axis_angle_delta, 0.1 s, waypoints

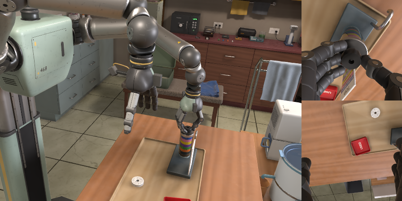R 587 -203 383, 0 0 -100, 0 100 0, 126, tips 0 -75 145, 23 74 147, 0 74 147, -23 74 147. L 676 146 168, 1 0 -100, 88 48 0, 26, tips 0 22 145, 23 -16 146, 0 -22 147, -23 -17 145. Base. Camera 830 -825 760, -29 85 -44, 94 35 6

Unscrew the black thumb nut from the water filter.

right position: -0.1 0.1 0.0; rotation: -0.52 -0.85 -0.02 0.1
left position: -0.3 0.1 -0.1; rotation: 0.00 0.01 1.00 37.9; gripper: 1.1; thumb: 0.0 -1.0 -0.3; index: 0.0 0.1 0.0; middle: 0.0 0.7 -0.2; ring: 0.0 0.1 0.0
base: 0.0 0.0 0.0
